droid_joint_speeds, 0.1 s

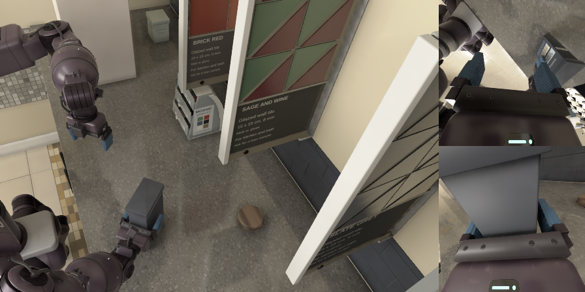R joints 75 88 -116 108 -107 -58 6, 553 -356 1045, 70 71 11, 71 -70 0, 85. L joints 107 20 -66 91 -80 98 -40, 466 -153 1223, 2 1 -100, 71 -70 1, 94. Torso joints 261. Camera 429 -949 2077, 34 56 -76, 90 -42 9

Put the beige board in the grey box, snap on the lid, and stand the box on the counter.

[0.00, 0.00, 0.00, 0.00, 0.00, 0.00, 0.00, 0.00, 0.00, 0.00, 0.00, 0.00, 0.00, 0.00, 0.00, 0.00, 0.000]
